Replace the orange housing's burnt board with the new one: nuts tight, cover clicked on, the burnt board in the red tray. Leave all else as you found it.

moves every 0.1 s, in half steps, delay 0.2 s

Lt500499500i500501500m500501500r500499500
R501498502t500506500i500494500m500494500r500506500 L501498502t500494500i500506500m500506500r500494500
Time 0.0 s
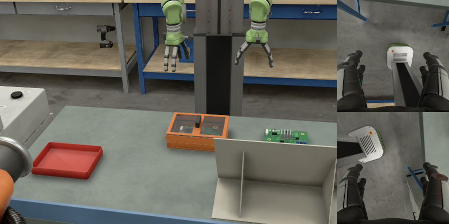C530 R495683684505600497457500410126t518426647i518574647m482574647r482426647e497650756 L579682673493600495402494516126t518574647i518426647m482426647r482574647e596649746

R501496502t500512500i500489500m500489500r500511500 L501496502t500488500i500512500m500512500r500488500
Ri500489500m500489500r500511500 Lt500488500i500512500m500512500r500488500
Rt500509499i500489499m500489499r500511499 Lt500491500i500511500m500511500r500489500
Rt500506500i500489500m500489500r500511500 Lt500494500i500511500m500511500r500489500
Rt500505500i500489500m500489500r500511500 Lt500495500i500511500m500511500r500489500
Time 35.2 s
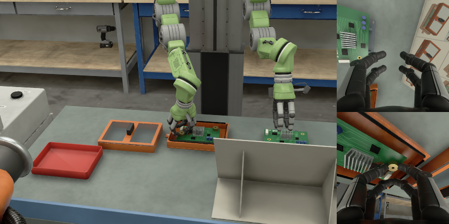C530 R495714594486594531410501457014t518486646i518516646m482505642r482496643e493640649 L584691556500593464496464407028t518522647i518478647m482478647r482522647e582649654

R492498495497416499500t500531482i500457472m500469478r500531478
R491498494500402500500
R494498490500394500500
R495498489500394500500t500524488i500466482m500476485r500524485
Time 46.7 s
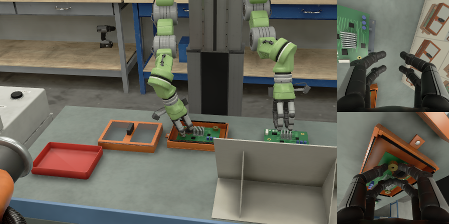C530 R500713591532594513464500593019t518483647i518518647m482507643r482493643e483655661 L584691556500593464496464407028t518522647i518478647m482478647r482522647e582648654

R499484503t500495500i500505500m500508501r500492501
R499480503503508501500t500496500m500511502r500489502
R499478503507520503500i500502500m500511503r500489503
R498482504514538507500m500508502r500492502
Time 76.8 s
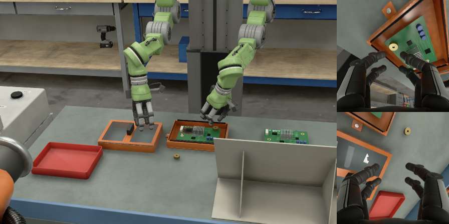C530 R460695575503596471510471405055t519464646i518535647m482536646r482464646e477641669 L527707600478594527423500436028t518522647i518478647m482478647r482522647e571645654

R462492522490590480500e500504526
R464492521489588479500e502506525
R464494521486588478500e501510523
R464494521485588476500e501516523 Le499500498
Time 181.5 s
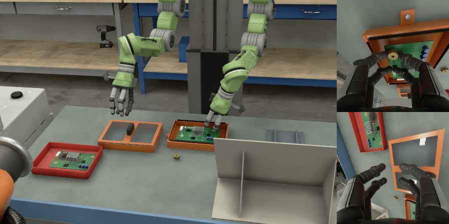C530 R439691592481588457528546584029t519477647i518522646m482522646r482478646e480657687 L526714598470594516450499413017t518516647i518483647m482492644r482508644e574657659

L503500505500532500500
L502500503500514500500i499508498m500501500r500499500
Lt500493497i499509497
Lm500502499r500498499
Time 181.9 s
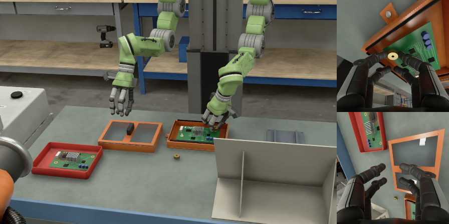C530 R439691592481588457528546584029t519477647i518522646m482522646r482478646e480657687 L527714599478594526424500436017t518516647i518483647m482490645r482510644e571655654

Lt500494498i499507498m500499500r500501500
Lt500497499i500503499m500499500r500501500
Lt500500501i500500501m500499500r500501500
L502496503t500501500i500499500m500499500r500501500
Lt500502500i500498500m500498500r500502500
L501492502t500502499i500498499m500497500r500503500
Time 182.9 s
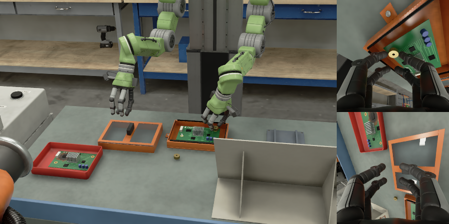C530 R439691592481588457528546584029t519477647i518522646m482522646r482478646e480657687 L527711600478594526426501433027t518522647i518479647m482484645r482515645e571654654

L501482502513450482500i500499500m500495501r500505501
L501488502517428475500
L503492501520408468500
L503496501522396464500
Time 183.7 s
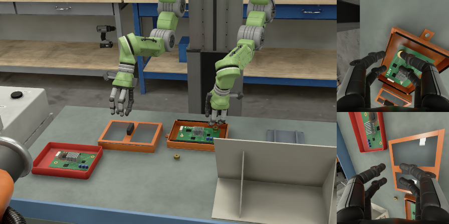C530 R439691592481588457528546584029t519477647i518522646m482522646r482478646e480657687 L528707600485595528542532415030t518523647i518477647m482478647r482522647e570645653

L504498502516392461500
L504498502515392460500
L502498503515390460500
L502498503513390461500
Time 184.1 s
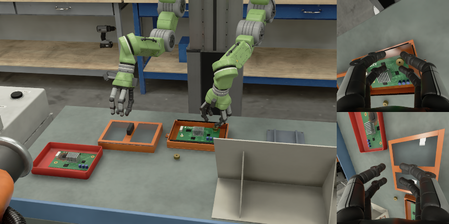C530 R439691592481588457528546584029t519477647i518522646m482522646r482478646e480657687 L529707600490595529596518476030t518523647i518477647m482478647r482522647e568639651

L503498501510392460500
L503498501509392459500
L502498503509390459500
L502500503507390460500
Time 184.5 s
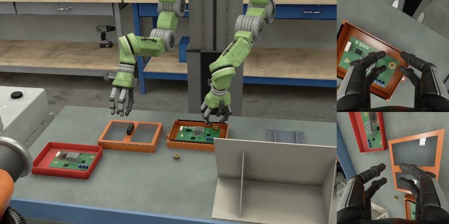C530 R439691592481588457528546584029t519477647i518522646m482522646r482478646e480657687 L529707600494595530589492544030t518523647i518477647m482478647r482522647e567633649

L504498502505392459500
L504498502505392459500
L503498501504392457500
L502500503502392458500
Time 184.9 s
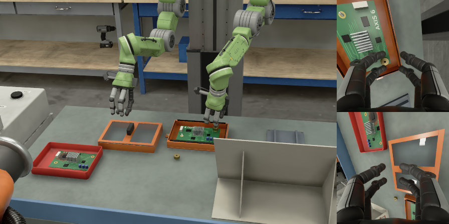C530 R439691592481588457528546584029t519477647i518522646m482522646r482478646e480657687 L529707600498595531525470592030t518523647i518477647m482478647r482522647e565628647

L504498502499392458500
L504500502499392458500
L504500502498392456500
L502504503497400459500
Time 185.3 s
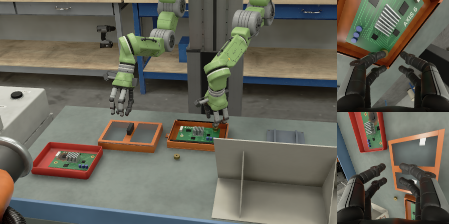C530 R439691592481588457528546584029t519477647i518522646m482522646r482478646e480657687 L530707600503595532435477572030t518523647i518477647m482478647r482522647e564628646

L501508502496416464500
L501512502497436473500
L503516501496458483500
L504520502499478491500
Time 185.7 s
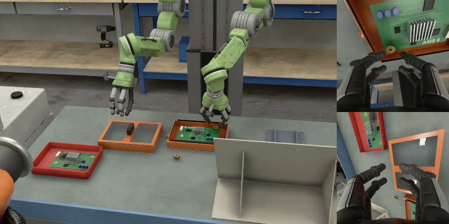C530 R439691592481588457528546584029t519477647i518522646m482522646r482478646e480657687 L530709600506594533405496530030t518523647i518477647m482478647r482522647e563629644

L502518503
L501514502t500494500i500506500m500505500r500495500
L501510502
L501506502t500494500m500505500r500495500
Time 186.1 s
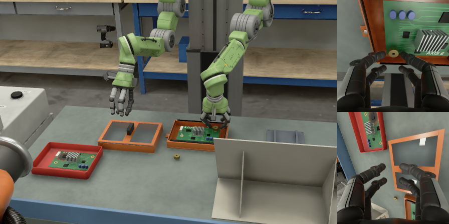C530 R439691592481588457528546584029t519477647i518522646m482522646r482478646e480657687 L530713600507594534402500520025t518520647i518479647m482480647r482520647e562631643

Lt500498499i500502499m500501499r500499499
L503500501498506501500t500491496i500511496m500511496r500490496
L504500502500516500500t500485494i500520492m500519492r500481492
L506498501500532500500t500487494i500518492m500516493r500484493
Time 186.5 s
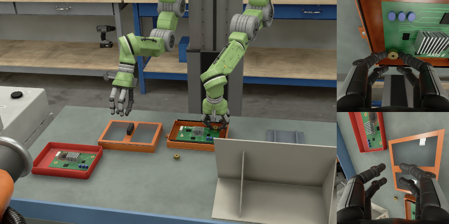C530 R439691592481588457528546584029t519477647i518522646m482522646r482478646e480657687 L531714600508594533403500523017t518517646i518483646m482487645r482513645e562632644

L506498498500550500500t500484493i500522490m500514493r500485493
L508498497500572500500t500484493r500490495
L509498496498590501500t500482492i500523489m500512494r500488494
L508498495498600501500t500481491i500526487m500514492r500486492
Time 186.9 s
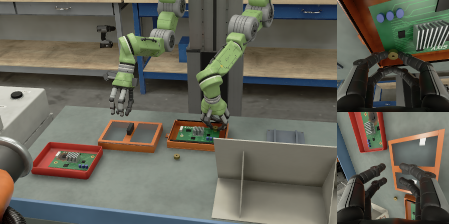C530 R439691592481588457528546584029t519477647i518522646m482522646r482478646e480657687 L532714600519594529416500555016t519516646i518484646m482494642r482506642e560633644

L507498493500604500500t500479490i500528486m500516491r500484491
L505498492500604500500t500478489i500530484m500518490r500482490
L502498492500604500500t500479490r500483491
L502498492500604500500i500529485m500517491
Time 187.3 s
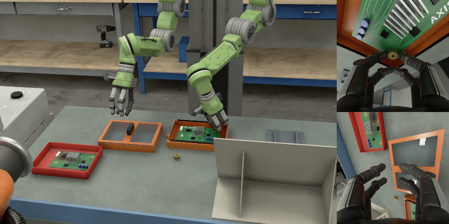C530 R439691592481588457528546584029t519477647i518522646m482522646r482478646e480657687 L533714597533594509476500597015t519515646i518484646m482495641r482505641e560638651

L499498491498604501500
L497498492498606501500
L494498494500606500500
L494500494500606500500t499481491i500528486m500515492r500485492
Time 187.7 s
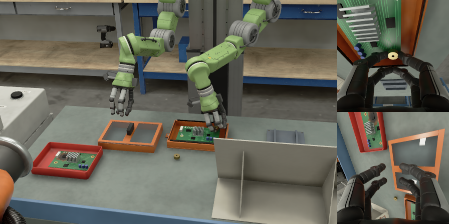C530 R439691592481588457528546584029t519477647i518522646m482522646r482478646e480657687 L533714594529594483549500587015t519515646i518484646m482495642r482505642e566645662

L493500497500606500500
L493498500500604500500
L491500501500604500500
L492500503500606500500
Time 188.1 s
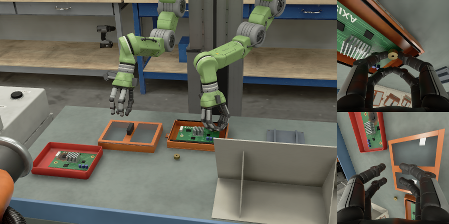C530 R439691592481588457528546584029t519477647i518522646m482522646r482478646e480657687 L530714593507594466598500519015t518515646i518484646m482495642r482505642e575650671

L492500505500606500500i500527487m500514493r500486493
L493500507500606500500t500482492
L494500509502606499500
L495500510502606499500
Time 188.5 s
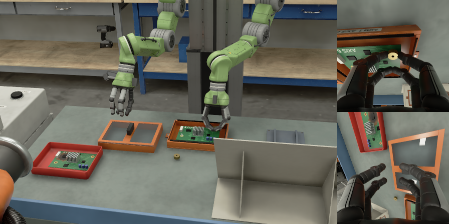C530 R439691592481588457528546584029t519477647i518522646m482522646r482478646e480657687 L528714593484594469589500453015t518515646i518484646m482495642r482505642e580652676

L495500510503604501500
L498500511501606502500i500526487m500513493r500487493
L500498512501606502500
L501498513500604500500t500483493i500524489m500512494r500488494
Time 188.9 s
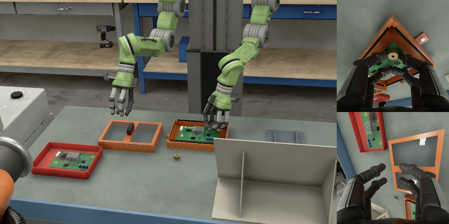C530 R439691592481588457528546584029t519477647i518522646m482522646r482478646e480657687 L526714596466594492522500402015t518516646i518484646m482495642r482505642e579653672

L503500512502606499500
L505500511502600499500
L506500510500588500500t500484493i500523490m500511495r500489495
L507498507500572500500
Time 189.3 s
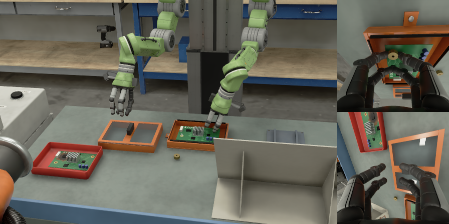C530 R439691592481588457528546584029t519477647i518522646m482522646r482478646e480657687 L526714598469594514458500409015t518516646i518484646m482494642r482505642e574652661

L506498506500554500500
L505500504500534500500i500521490m500510495r500490495
Lt500485493
Lm500509495r500491495
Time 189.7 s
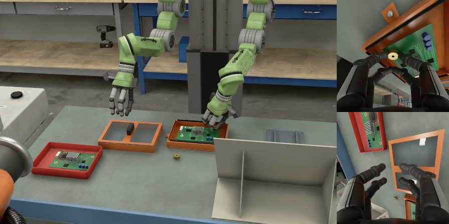C530 R439691592481588457528546584029t519477647i518522646m482522646r482478646e480657687 L527714599477594526424500435015t518516646i518484646m482494642r482506642e571651654

Lt500485494i500520491
Li500521490m500510495r500490495
L501498502t500492497i500511496m500505498r500495498
Lt500500499i500501500m500500501r500500501
L501496502t500501500i500499500m500499500r500501500
L501494502t500501500i500499500m500499500r500501500
L501490502t500501500i500498500m500498500r500502500
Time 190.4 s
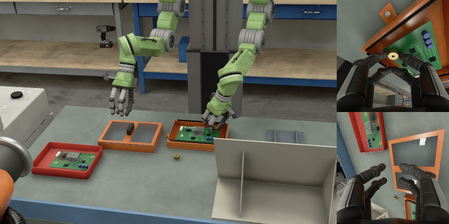C530 R439691592481588457528546584029t519477647i518522646m482522646r482478646e480657687 L527714599478594526424500435019t518518646i518483646m482493643r482507643e571651654

L501486502t500502500i500498500m500497500r500503500
L501482502501496497500t500505500i500495500m500491502r500509502
L501478502504488495500t500504500i500496500m500489503r500511503
L502478503508470490500t500502500m500489503r500511503
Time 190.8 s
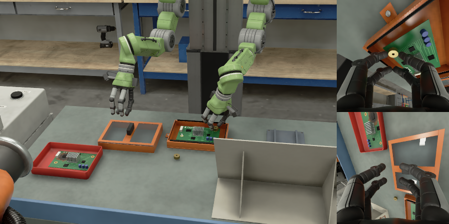C530 R439691592481588457528546584029t519477647i518522646m482522646r482478646e480657687 L527711599478594526426501433026t518522647i518480646m482488644r482512644e571649654

L503482501513450482500
L503488501517428475500m500496501r500504501
L501492502520408468500r500503501
L502494503522396464500m500498500
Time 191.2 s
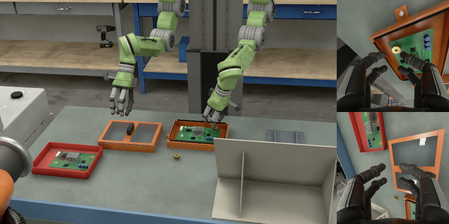C530 R439691592481588457528546584029t519477647i518522646m482522646r482478646e480657687 L528708599481594527461517410029t518523647i518478646m482479646r482521646e571646654

L502496503521392463500m500499500
L504498502521392463500
L502500503518392462500
L504500502518392462500
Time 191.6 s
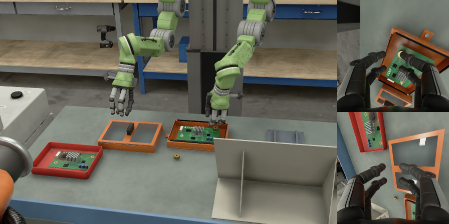C530 R439691592481588457528546584029t519477647i518522646m482522646r482478646e480657687 L528707600485595528542532415029t518523647i518478646m482478646r482522647e570640652

L504498502516390461500e494486490
L503498501516392461500e495494492
L501498502515392460500e492498491
L504498502513392461500e493498493
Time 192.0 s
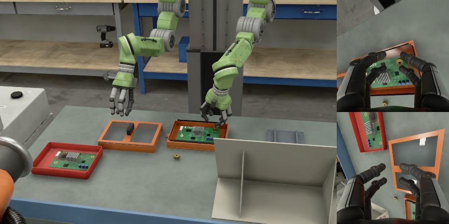C530 R439691592481588457528546584029t519477647i518522646m482522646r482478646e480657687 L528707600489595529595518476029t518523647i518478646m482478646r482522647e568636651

L504500502512390459500e494498494
L504498502509390459500e493496493
L502498503509390459500e493498493
L502498503507390460500e493500493
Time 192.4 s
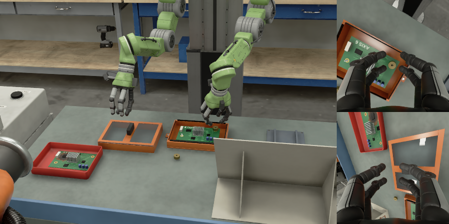C530 R439691592481588457528546584029t519477647i518522646m482522646r482478646e480657687 L529707600494595530589492544029t518523647i518478646m482478646r482522647e567636649

L503500501506390458500e493498493
L503498501504392457500e493498493
L504498502504392457500e493498493
L502498503502392458500e493498493
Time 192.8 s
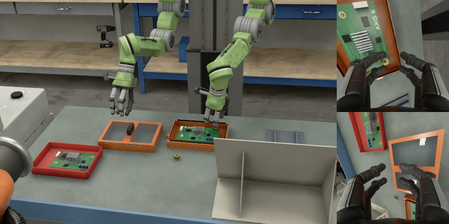C530 R439691592481588457528546584029t519477647i518522646m482522646r482478646e480657687 L530707600498595531525470592029t518523647i518478646m482478646r482522647e566635648

L502498503501390457500e493498493
L504500502498392456500e494500494
L504502502498392456500e493502493
L504504502496400460500e493500493
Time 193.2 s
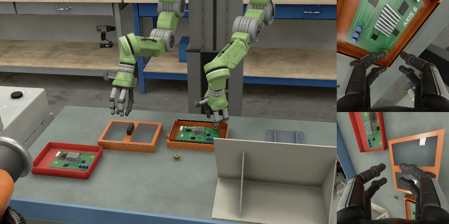C530 R439691592481588457528546584029t519477647i518522646m482522646r482478646e480657687 L530707600503595533443475578029t518523647i518478646m482478646r482522647e565635647

L504508502496414464500e494502494
Re499500498 L502512503497438473500e494508494
Re499498498 L501518502498460482500e497512495
L501518502497478492500
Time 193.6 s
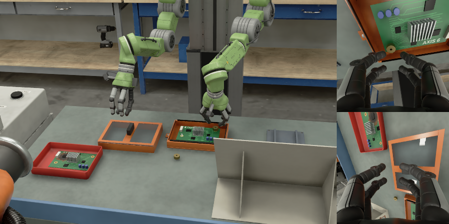C530 R439691592481588457528546584029t519477647i518522646m482522646r482478646e480657687 L531709600507594534404496529029t518523647i518478646m482478646r482522647e563636646

L501518502
L501514502t500495500i500505500m500504500r500495500
L501510502500500500500
L501506502t500495500m500504500r500495500
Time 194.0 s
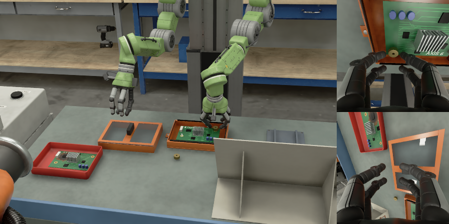C530 R439691592481588457528546584029t519477647i518522646m482522646r482478646e480657687 L530713600507594534402500520027t518522647i518478646m482478646r482522647e563638645

Lt500495500i500505500m500504500r500495500
L503500501500506500500t501500500m500504500
L504498502500516500500t500488495i500516493m500515494r500484493
L506500501500532500500t500477488i500531483m500529484r500470483
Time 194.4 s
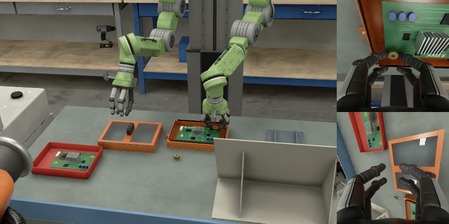C530 R439691592481588457528546584029t519477647i518522646m482522646r482478646e480657687 L530714600507594534402500521019t518518647i518483647m482483646r482516647e563638645

L506500498500552500500t500474486i500534480m500530482r500469481
L508498497498572501500t500482492i500524488m500513493r500486493
L508498497498590501500t500485494i500519492m500508497r500492496
L508498495500600500500t500482492i500524488m500513494r500487493
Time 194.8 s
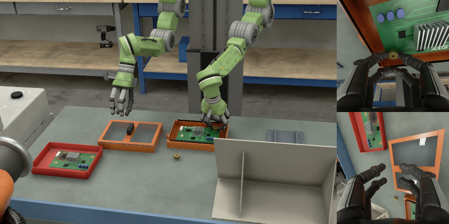C530 R439691592481588457528546584029t519477647i518522646m482522646r482478646e480657687 L532714600519594529416500554015t518516646i518485645m482494641r482504641e561640646

L507498493500604500500t500480490i500528485m500517491r500483490
L505498492500606500500t500478489i500531483m500520489r500481489
L502498492500604500500t500477489i500532482m500520488r500480488
L502498492500604500500t500480491i500529485m500517491r500483491
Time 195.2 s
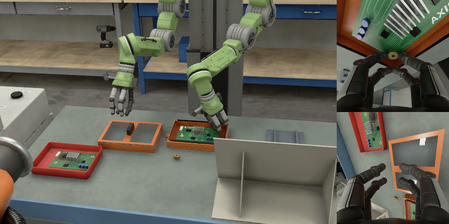C530 R439691592481588457528546584029t519477647i518522646m482522646r482478646e480657687 L534714597534594505485500599015t518515645i518484646m482494642r482505642e561646652

L499498491500604500500t500478490i500532483m500519489r500480489
L497498492500606500500
L496500493500606500500
L495500496500606500500t500479490i500530484m500518490r500482489
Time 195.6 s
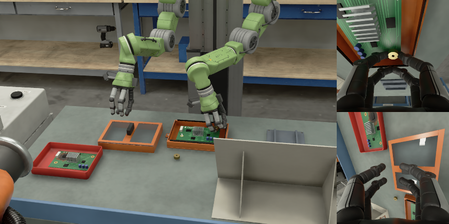C530 R439691592481588457528546584029t519477647i518522646m482522646r482478646e480657687 L533714594530594483549500587015t519515646i518484646m482494642r482504642e567653662

L493500497500604500500t500480490i500529485m500517491r500483490
L493500500501606502500t500482491i501528486m500516492r500484491
L491500501501606502500t500482492i501527487m500515493r500485492
L492500503500606500500t500483492i501527487m500514492
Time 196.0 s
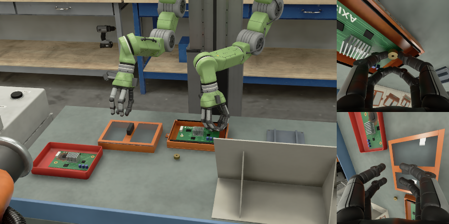C530 R439691592481588457528546584029t519477647i518522646m482522646r482478646e480657687 L531714593510594467596500528015t519515646i518484646m482494642r482504642e575658671

L492500505500606500500i501526487r500486492
L493500507500606500500i501526487m500514492
L494500509500606500500t500484493i501526487m500513493r500487493
L495500510502604499500
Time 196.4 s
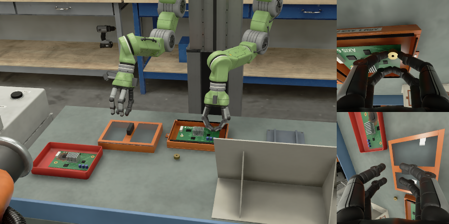C530 R439691592481588457528546584029t519477647i518522646m482522646r482478646e480657687 L528714593484594469588500453015t519515646i518484646m482494642r482504642e580660676

L496500512502606499500
L499500513503606501500
L501500513503604501500i501525488
L503500512501606502500i501524489m500512494r500488494
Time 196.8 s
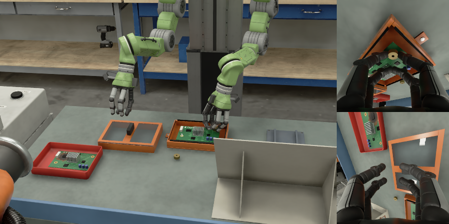C530 R439691592481588457528546584029t519477647i518522646m482522646r482478646e480657687 L526714595468594489531499405015t519516646i518484646m482494642r482504642e579660672

L504500514500606500500i501524489
L506500513502600499500i501524489
L506500510502590499500i501524489
L507500507502572499500t499484493i502523489
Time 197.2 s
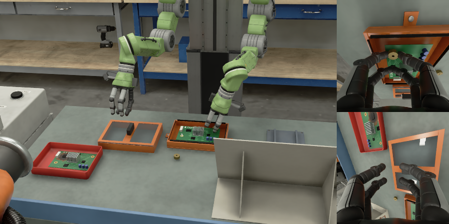C530 R439691592481588457528546584029t519477647i518522646m482522646r482478646e480657687 L526714598469594514458499409015t519516646i518485646m482494642r482505642e575659661

L506500506502552499500i502524489
L505500504503534501500t499487494i502520491m500508496r500492496
Lt500488495i502518492m500506497r500494497
Lt500490496i502515493m500504498r500496498
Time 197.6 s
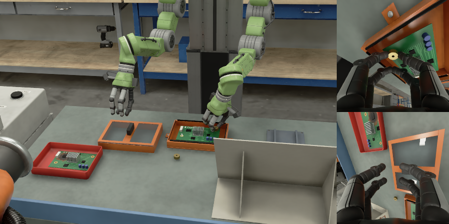C530 R439691592481588457528546584029t519477647i518522646m482522646r482478646e480657687 L527714599478594526424500435016t518516646i518484646m482493642r482505642e571657654

Lt500487495i502520491m500509496r500492496
Lt500483492i502524488m500513493r500487493
Lt500491497i501513495m500507497r500493497
L502498503t500501500i500500501m500499500r500500501
L502496503i500499500r500501500
L501496502t500501500i500498500m500498500r500502500
L501492502t500501500i500498500m500498500r500502500
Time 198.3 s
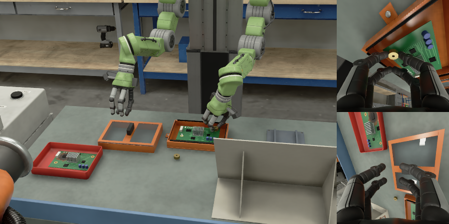C530 R439691592481588457528546584029t519477647i518522646m482522646r482478646e480657687 L527714600478594526424500435019t519518646i518483647m482492643r482506643e571657654

L501484502t500502500i500497500m500497500r500503500
L501480502499496498500t500504499i500497499m500496500r500504500
L501478502501488494500i500497500
L501478502507472488500t500501500m500493502r500509502
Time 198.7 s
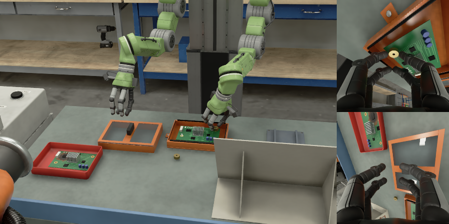C530 R439691592481588457528546584029t519477647i518522646m482522646r482478646e480657687 L527712599478594526425500434024t519521646i518481646m482489643r482509643e571656654

L503482501510452482500i500498501m500492503r500510503
L503486501513432472500t500500501m500492503r500510503
L504492502516414466500
L504496502515402464500i500499500m500497501r500504501
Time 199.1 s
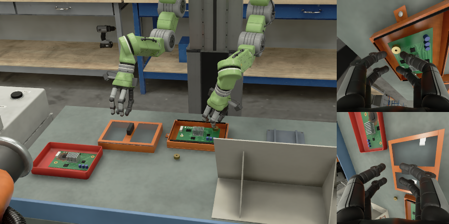C530 R439691592481588457528546584029t519477647i518522646m482522646r482478646e480657687 L528708599483595526459517410028t519522646i518478647m482481645r482519646e571652654

L504498502514396463500m500498501
L504498500511396462500
L504498500510396460500
L504498502508398461500m500499500
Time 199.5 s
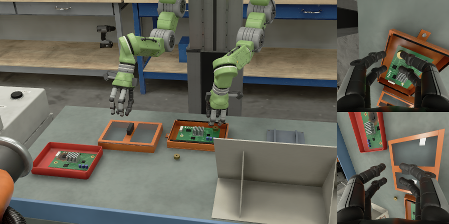C530 R439691592481588457528546584029t519477647i518522646m482522646r482478646e480657687 L529708599491596525537526411029t519522647i518478647m482478646r482522646e569647653

L504498502504396462500
L504500502502396463500
L504500502500396462500
L506498501498396463500
